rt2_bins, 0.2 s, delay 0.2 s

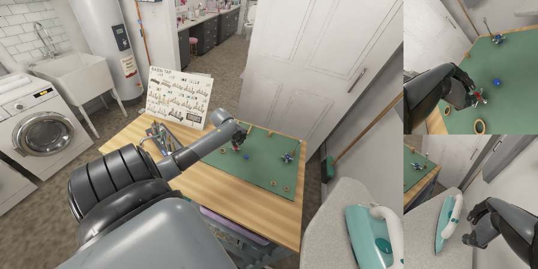R 527 -238 1109, 0 0 -100, 98 18 0, 34, tips 17 21 123, 26 72 125, 6 72 125, -15 72 121. L 554 393 951, 2 0 -100, -100 3 -2, 12, tips 17 -34 123, 25 -61 124, 6 -64 124, -13 -41 61. Base. Head 54 45. Camera 98 66 1546, 42 57 -71, 81 -59 0

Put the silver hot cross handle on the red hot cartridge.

0 128 128 128 128 128 128 163 128 128 128 128 128 128 128 128 128 128 128 128 128 128 128 128 128 128 253 128 126 128 127 131 129 128 131 129 128 128 128 128 128 128 128 128
